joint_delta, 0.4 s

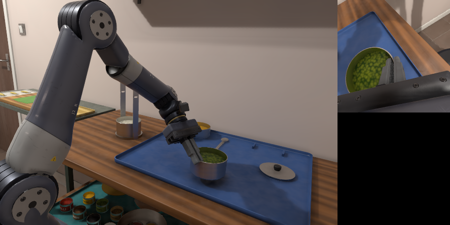R joints 7 32 88 -48 78 120, 445 -212 86, -25 -70 -67, -94 33 1, 4. Torso joints 376. Base. Camera -133 -445 401, 83 49 -28, 52 -85 5

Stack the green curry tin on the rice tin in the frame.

R378430555509533515496 B500500500
